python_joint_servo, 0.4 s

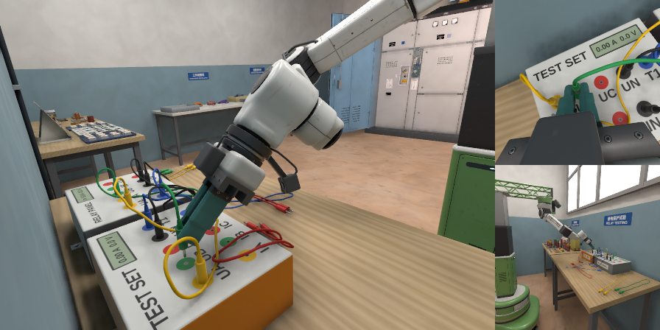R joints 65 63 -114 112 15 -66 78, 897 -75 144, 66 -10 -75, -16 -99 0, 11. Torso joints 575. Base. Camera 999 238 335, -52 -80 -31, -83 56 -6
arm.servo_j([1.126, 1.104, -1.987, 1.950, 0.257, -1.156, 1.358])
arm.gripper.move(0.011)
torso.move(0.575)
base.move(0.000, 0.000, 0.000)

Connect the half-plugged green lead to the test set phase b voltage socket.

arm.servo_j([1.128, 1.089, -1.996, 1.935, 0.242, -1.146, 1.357])
arm.gripper.move(0.000)
